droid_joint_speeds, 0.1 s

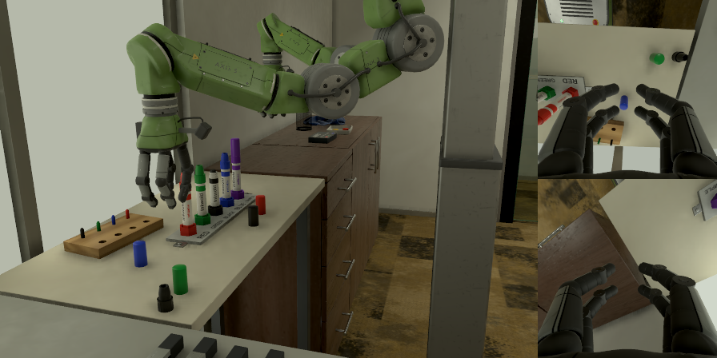R joints 23 -24 90 50 114 155 31, 442 -351 205, 0 0 -100, 50 87 0, 31, tips 19 -24 147, 18 24 146, -18 23 147, -18 -23 146. L joints 31 -31 81 60 57 -144 -63, 394 384 145, 0 -1 -100, -2 100 -1, 23, tips 19 19 146, 18 -19 146, -18 -19 146, -18 19 147. Torso joints 781. Base. Camera -64 1125 398, 33 -91 -25, -94 -33 -2

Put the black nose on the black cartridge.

[0.00, 0.00, 0.00, 0.00, 0.00, 0.00, 0.00, 0.75, 0.000, 0.000, 0.000, 0.000, 0.000, 0.000, 0.000, 0.000, 0.000, 0.000, 0.000, 0.000, 0.55, 0.18, -0.19, -0.31, -0.42, 0.60, 1.05, 0.81, 0.000, 0.000, 0.000, 0.000, 0.000, 0.000, 0.000, 0.000, 0.000, 0.000, 0.000, 0.000, 0.000, 0.000, 0.000, 0.00]
